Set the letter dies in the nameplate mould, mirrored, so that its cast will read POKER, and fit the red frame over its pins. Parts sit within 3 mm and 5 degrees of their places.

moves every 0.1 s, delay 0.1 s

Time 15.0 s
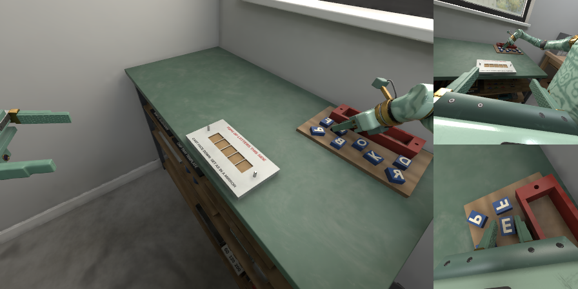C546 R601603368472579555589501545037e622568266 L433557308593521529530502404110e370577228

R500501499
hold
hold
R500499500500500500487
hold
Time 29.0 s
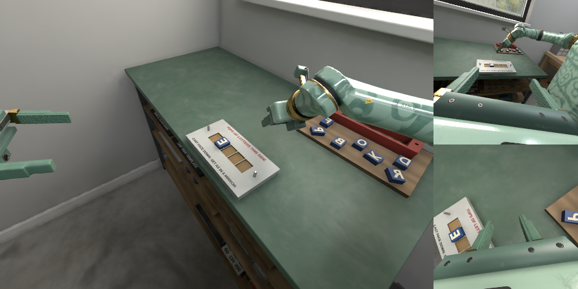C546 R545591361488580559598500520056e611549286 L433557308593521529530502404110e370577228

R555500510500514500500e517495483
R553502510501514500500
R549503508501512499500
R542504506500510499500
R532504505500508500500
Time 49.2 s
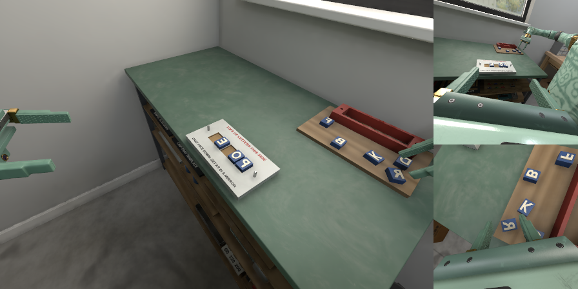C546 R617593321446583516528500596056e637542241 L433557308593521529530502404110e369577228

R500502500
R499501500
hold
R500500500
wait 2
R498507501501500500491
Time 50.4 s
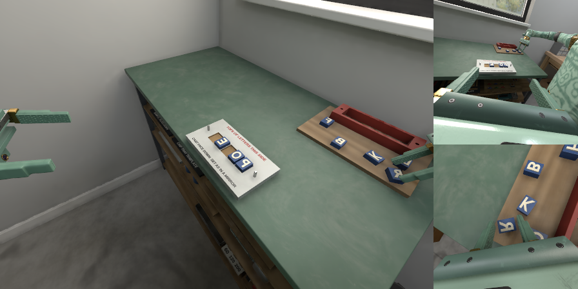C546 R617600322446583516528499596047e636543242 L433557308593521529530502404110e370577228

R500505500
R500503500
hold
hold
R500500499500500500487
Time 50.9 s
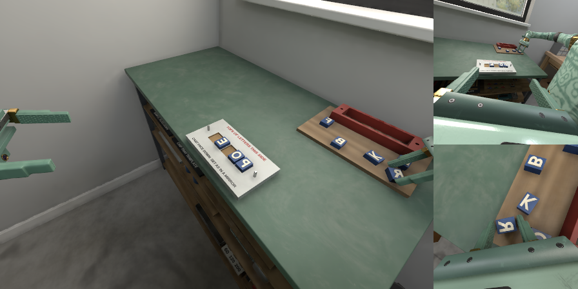C546 R617603322446583517528499596047e636544242 L433557308593521529530502404110e370577228

hold
hold
hold
R500498500
R500491500
R498483500500501500500
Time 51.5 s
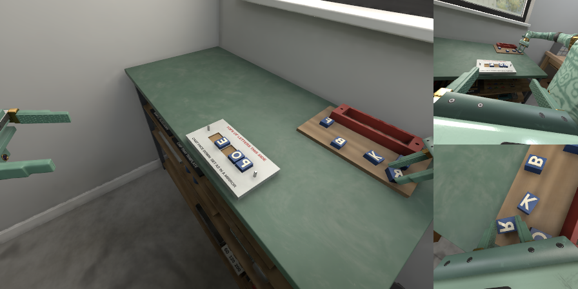C546 R617602322446583517528499596039e636543242 L433557308593521529530502404110e369577228

R490475503500503500500
R479471507500505500500
R465476511500507500500
R454484515500508500500
R448491516500509500500e499498512
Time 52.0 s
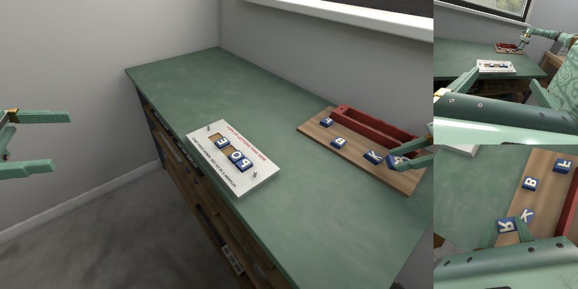C546 R605590325448583521536499593039e636542242 L433557308593521529530502404110e370577228

R447495516501509501500e496500517
R447497516501508501500e495503521
R447500516500508501500
R447499517500509500500
R447499517500509500500
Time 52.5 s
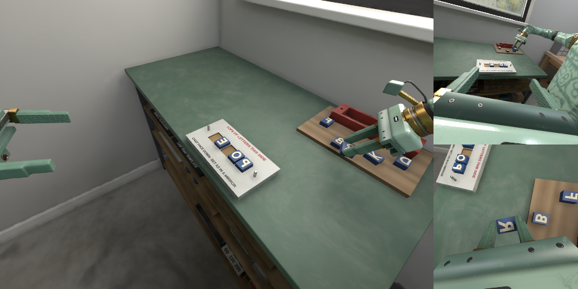C546 R577589334452583528550500586039e633543255 L433557308593521529530502404110e369577228

R448499516501509501500
R448499516501509501500
R448499516500509500500
R448499516500508500500
R448499516500509501500e470501539
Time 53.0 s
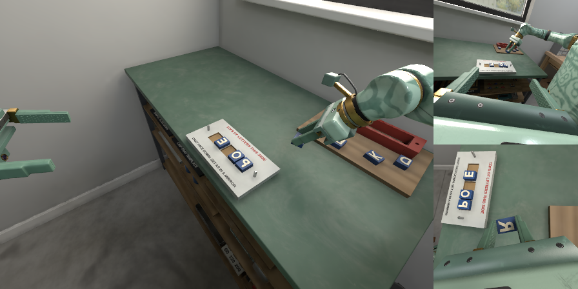C546 R549589344458583536563499577039e622546275 L433557308593521529530502404110e369577228

R448499516500509501500e466499538
R447499517501509500500
R448500517501509500500
R449501516500509501500
R449502516500508501500
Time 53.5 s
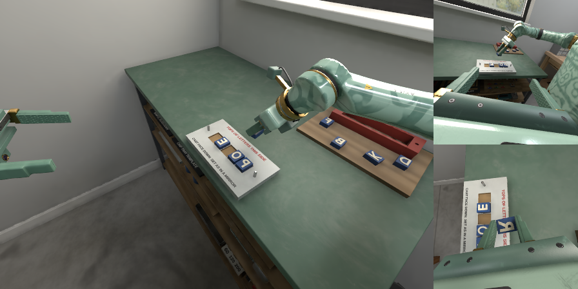C546 R523589352463583541574499567039e606547291 L433557308593521529530502404110e370577228

R453505515500508500500
R459508513500507500500
R472512509500506500500
R484514505500504500500
R494511503
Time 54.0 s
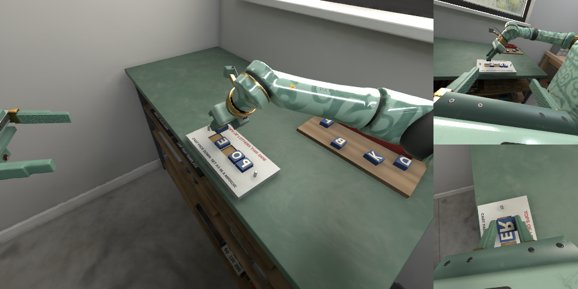C546 R499593359469583546583500556039e581549303 L433557308593521529530502404110e370577228

R499506501
R500503499
R501501499
R501500500
hold
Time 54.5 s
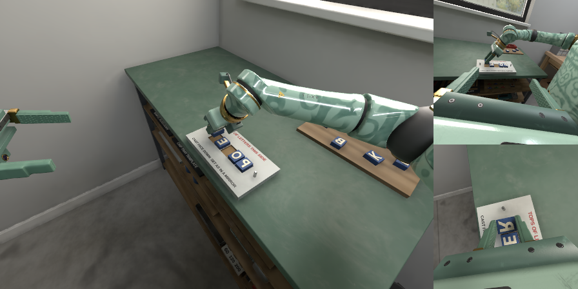C546 R498596360469583546583500556039e581550303 L433557308593521529530502404110e370577228

hold
R500500499
R500502499
R499504499
R499505499501499500500
R499505499
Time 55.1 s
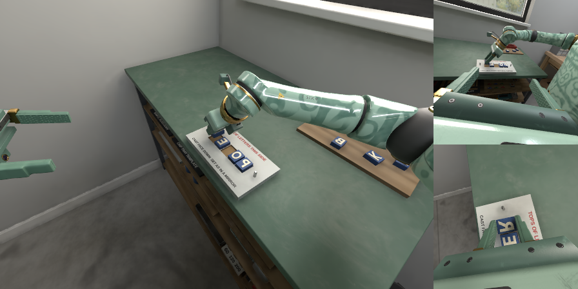C546 R498597360469583546583500556039e581551303 L433557308593521529530502404110e370577228

R500505499
R500505500
R500506500
R500506499
R500505499
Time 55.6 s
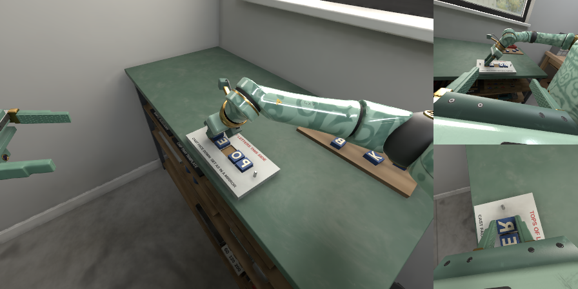C546 R498600360469583546582500557039e580553303 L433557308593521529530502404110e370577228

R501504500
R501503500
R500502500
hold
hold
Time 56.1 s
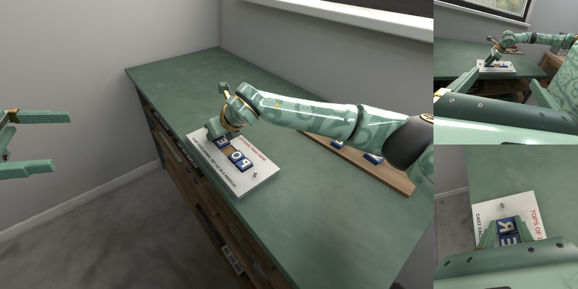C546 R498603360468583546582500557039e580554302 L433557308593521529530502404110e370577228

R501500499500500500510
R501500499500500500507
hold
hold
R500499500
R500492500500501500500
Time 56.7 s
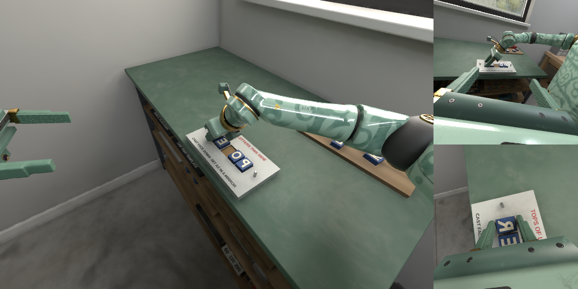C546 R498603359469583546582500557046e581554302 L433557308593521529530502404110e370577228

R502483500500503500500
R513476498500509500500
R526474496500515500510
R538479494500518500500
R546486493500520500500
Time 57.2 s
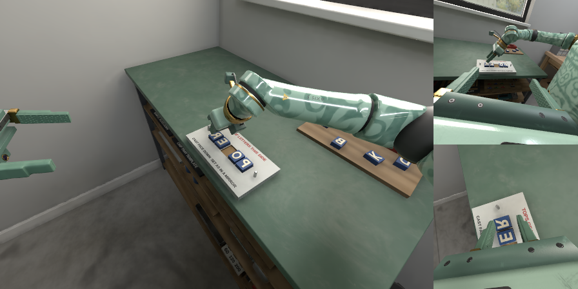C546 R503594359475583550589500546056e584549302 L433557308593521529530502404110e370577228

R549493492500520500500
R549497492500520500500
R551499492500520500500
R550499491500520500500
R550500491500520500500
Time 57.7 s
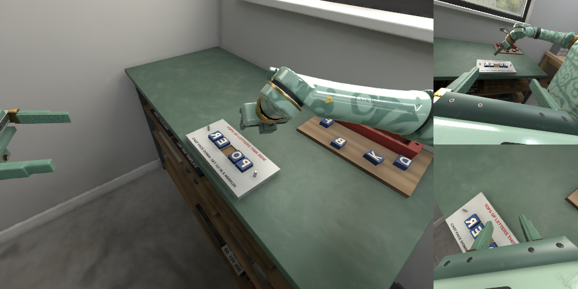C546 R531590355496583556600500508056e602544294 L433557308593521529530502404110e370577228

R550500491500520500500e523492484
R551500490500520500500e523485483
R551500490500520500500e522486482
R550500490500520500500
R549500491500520499500
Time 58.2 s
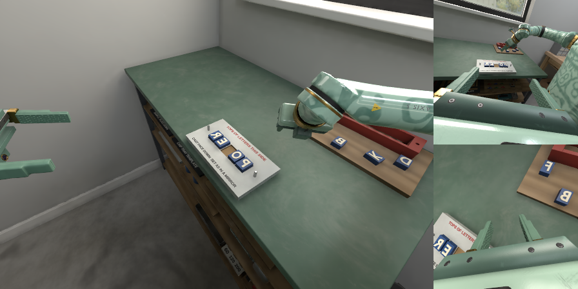C546 R555590350514582555597501475056e612540286 L433557308593521529530502404110e370577228

R550500490500520499500
R549500490500520500500
R549500490500520500500
R549500490500520500500
R549500489500520499500
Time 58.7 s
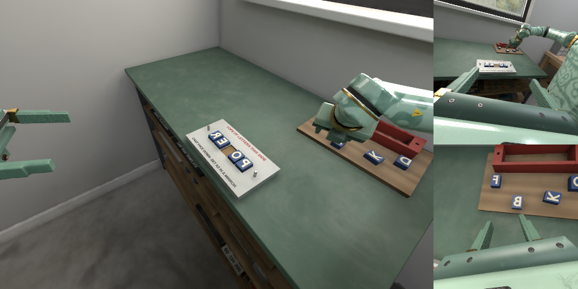C546 R582590345533582547581501442056e622539276 L433557308593521529530502404110e370577228

R548501489500519499500
R547502489500519500500
R545503490500519500500
R538504491500516499500
R527505493500511499500
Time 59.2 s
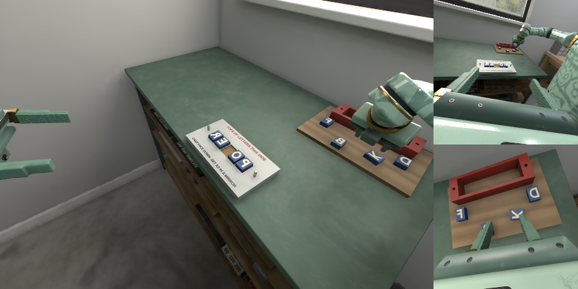C546 R607591339547582532555501417056e628540266 L433557308593521529530502404110e370577228

R515504496500506500500
R505503499
R500502500
R499501500
hold
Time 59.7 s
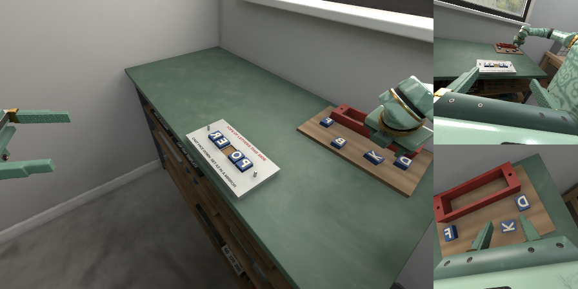C546 R615593337551582527546500411056e629540264 L433557308593521529530502404110e370577228

hold
R499509499499500500491
R499517499498500500500
R499519499
R500515500e498502503
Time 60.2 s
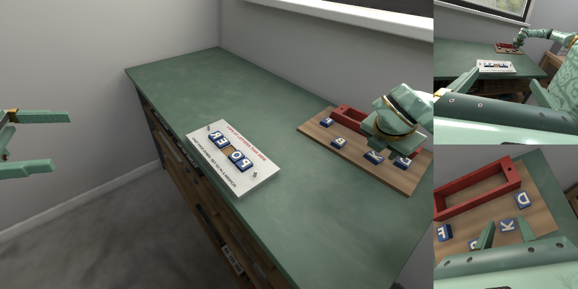C546 R615598337551582525546499411047e629542265 L433557308593521529530502404110e370577228

R500511500
R500508499
R500506499
R500503500
hold
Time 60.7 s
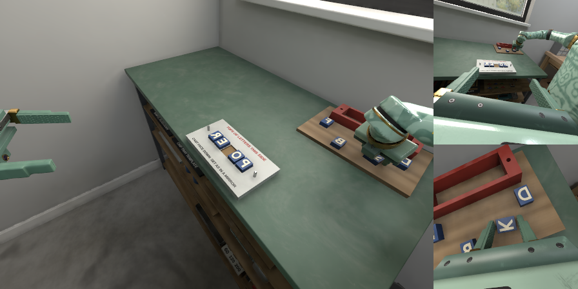C546 R615604337551582525546499411047e628543266 L433557308593521529530502404110e370577228

hold
R500499500500500500487
hold
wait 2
R500498499
R500492499
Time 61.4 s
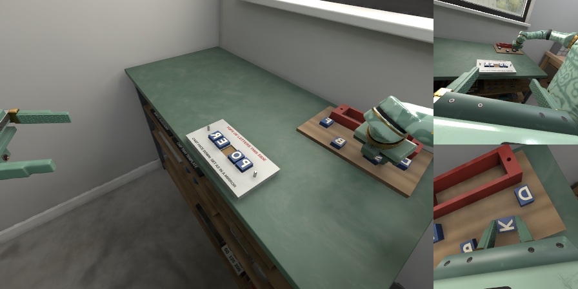C546 R615604337551582525546499411039e628543266 L433557308593521529530502404110e370577228

R499484500500498500500
R492477501500492500500
R484474501500487500500
R473477503500484499500
R464484504500482499500
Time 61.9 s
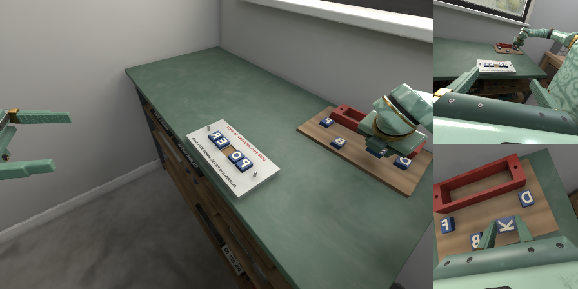C546 R611595338548582530555499417039e629541264 L433557308593521529530502404110e370577228

R459491504500481500500
R459494504500482501500
R458496504500481501500
R458498504500481500500
R457499504501481500500e491498514
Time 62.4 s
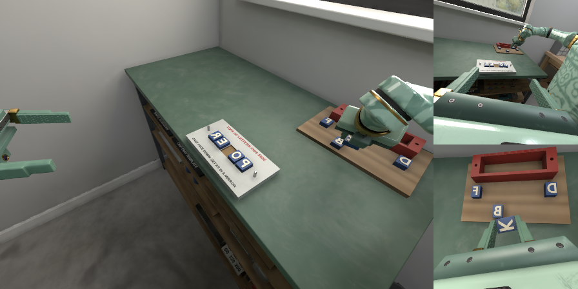C546 R590590340535582545580499440039e626539269 L433557308593521529530502404110e370577228

R458500503500482500500
R458500503500482500500
R457500503500482501500
R457500503500481501500
R458499502500481500500
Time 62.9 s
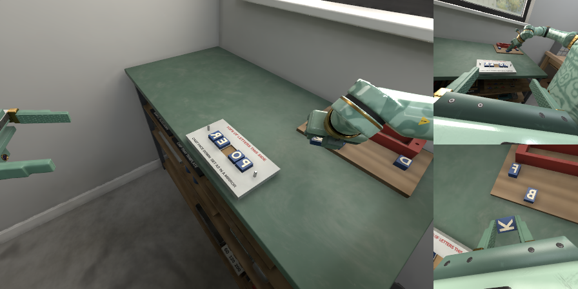C546 R565589342516582555596499474039e619539279 L433557308593521529530502404110e370577228

R458499502501482500500
R457500502500482501500
R457500502500481501500
R457499502500481501500e483500515
R457499501500481500500
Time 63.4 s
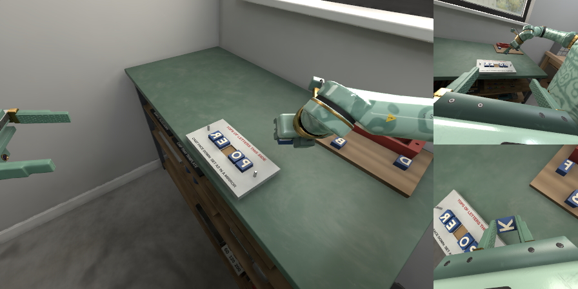C546 R542590344496582557600499508039e611541288 L433557308593521529530502404110e370577228

R457500501500482500500
R458501502500482501500
R458503502501481501500
R459505501501482501500
R462507500500483500500
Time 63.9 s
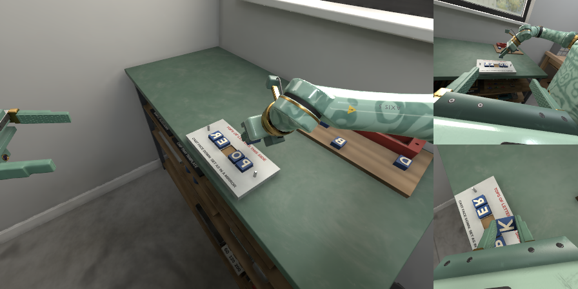C546 R521590345479582553593500538039e602542294 L433557308593521529530502404110e370577228

R472510500500486500500
R483512500500491501500
R493510499500496501500
R498506499
R500503500
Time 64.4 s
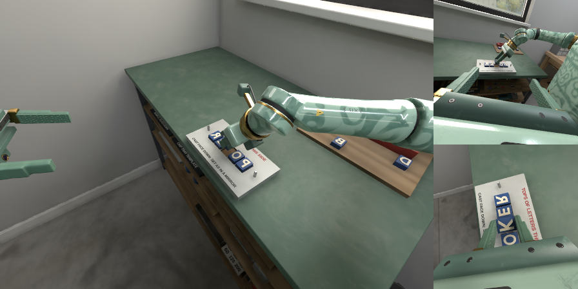C546 R508596345467582547582500557039e595547298 L433557308593521529530502404110e370577228

hold
hold
hold
R500501499
R500503499
R500505499
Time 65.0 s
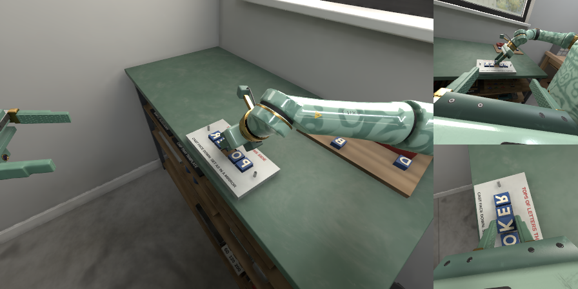C546 R508597345467582547583500556039e595548298 L433557308593521529530502404110e370577228

R500505499500499499500
R500505500
R500505500
R500506499
R500505499
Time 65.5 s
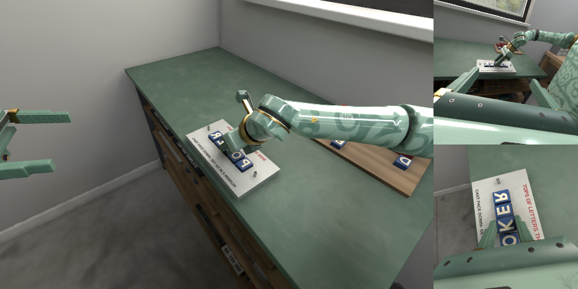C546 R508600345468582547582500557039e595550298 L433557308593521529530502404110e370577228

R500505499
R500505500
R500504500
R500502500
hold
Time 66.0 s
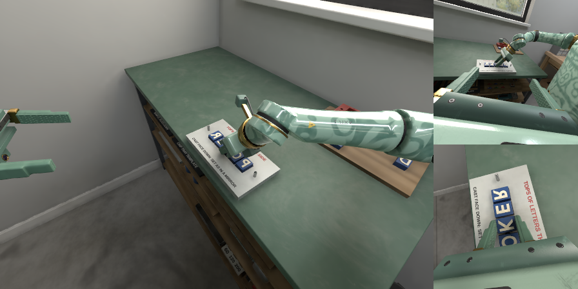C546 R508603345468582547582500557039e594551298 L433557308593521529530502404110e370577228

hold
R500501500500500500510
R500501500500500500507
hold
hold
R500497500
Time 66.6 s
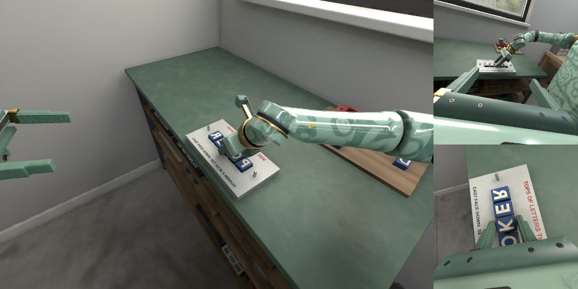C546 R508603345467582547582500557046e594551298 L433557308593521529530502404110e370577228

R501490499
R505480500e504484500
R514471502
R527468506501500500540
R540474508501499501540
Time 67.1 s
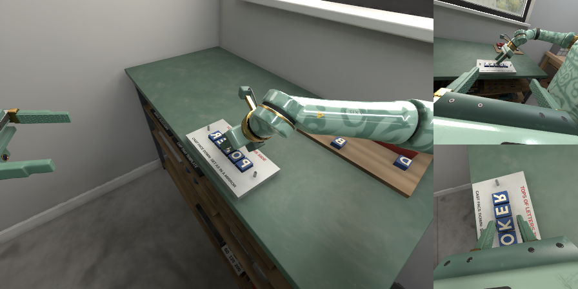C546 R510595346468582547582500557046e597545297 L433557308593521529530502404110e370577228

R549483510501499501538
R554491511
R554495511500499500500
R554498511
R555500512501499500500
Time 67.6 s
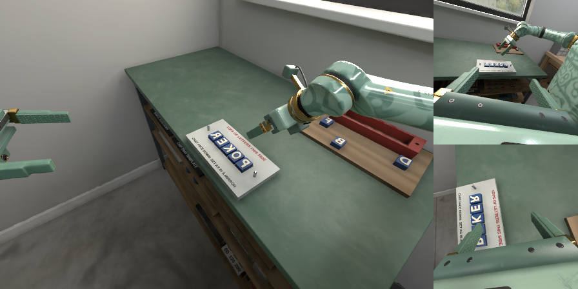C546 R539587352466581547581500559104e617542281 L433557308593521529530502404110e370577228

R555500512
R554499511
R554499511500500501500
R554499511501499501500
R554499511
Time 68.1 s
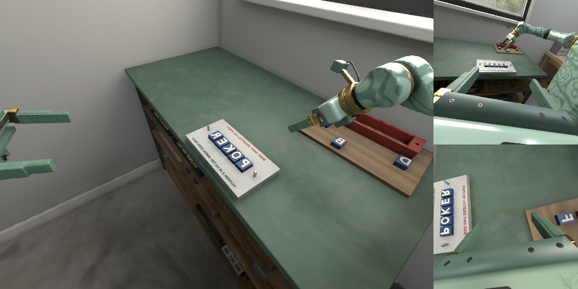C546 R565587357464580548580500559104e625543271 L433557308593521529530502404110e370577228

R554499511
R554499511500499500500
R554499512501499500500e502497497
R554499512
R553499511501500500500
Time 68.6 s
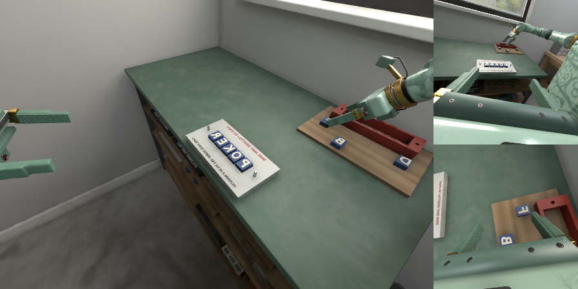C546 R594586363463579548579500561104e628543265 L433557308593521529530502404110e370577228

R549499510
R542499509501499500500
R533499507
R522500504
R511501502
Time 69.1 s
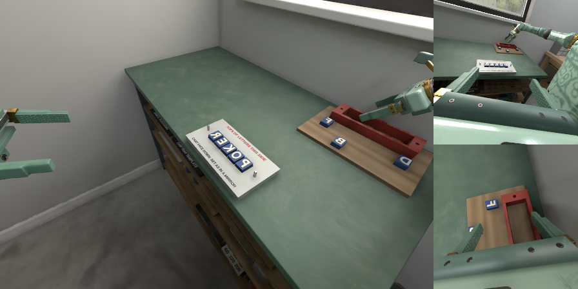C546 R620586368461578549579500562104e625543271 L433557308593521529530502404110e369577228

R503502501
R500502500
hold
hold
R509508499500500500488
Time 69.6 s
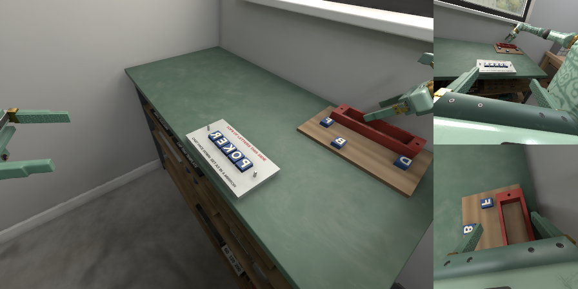C546 R621587369462578549579500562104e625543271 L433557308593521529530502404110e369577228

R517516498
R516520498
R510519499
R505519499
R502519499
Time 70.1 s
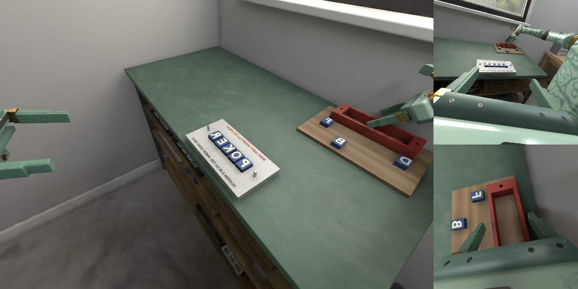C546 R627595368461578549579500562092e623546273 L433557308593521529530502404110e369577228

R500516500
R500512500
R500507500
R500504499
hold
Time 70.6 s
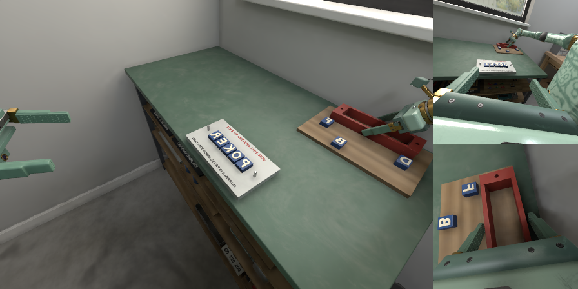C546 R628602368462578549579500562092e622550274 L433557308593521529530502404110e370577228

hold
R500499500500500501479
hold
hold
R500500500500500500500
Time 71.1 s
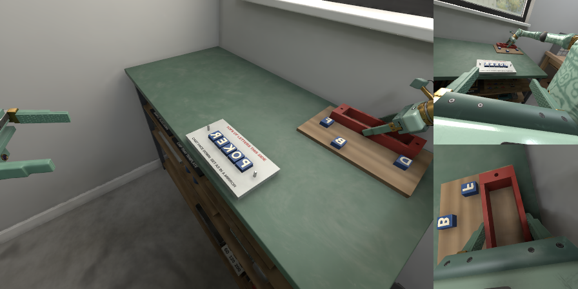C546 R628603368461578549579500562079e622550275 L433557308593521529530502404110e370577228

R500498499
R500492499
R499483499
R494474498
R486470497
R470475493500501500500
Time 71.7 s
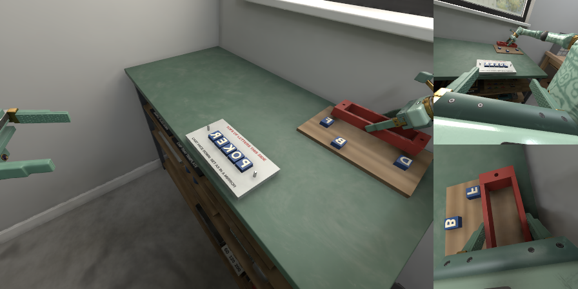C546 R626595368462578549579500562080e624546272 L433557308593521529530502404110e369577228

R455483490
R447490489
R445494489
R445497489500500501500
R446498488e501496498
